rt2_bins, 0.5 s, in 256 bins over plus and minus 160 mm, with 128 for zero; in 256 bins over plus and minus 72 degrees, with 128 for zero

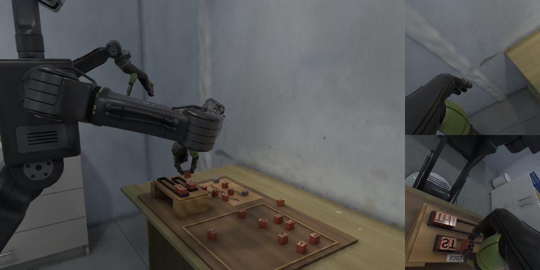R 440 -51 129, 16 14 -98, -91 40 -9, 9, tips 15 29 124, 16 61 126, 7 45 62, -10 42 56, -22 42 51. L 462 420 354, -1 0 -100, -100 -9 1, 96, tips 15 12 123, 21 -106 124, 4 -106 125, -13 -107 122, -28 -104 102. Base. Camera -33 -952 462, 50 84 -20, 86 -52 -1

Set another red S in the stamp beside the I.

0 93 121 127 127 126 166 255 128 128 128 128 128 128 128 128 128 128 128 128 128 128 128 128 128 128 128 128 128 0 128 128 128 128 128 128 128 128 128 128 128 128 128 128 128 128 128 128
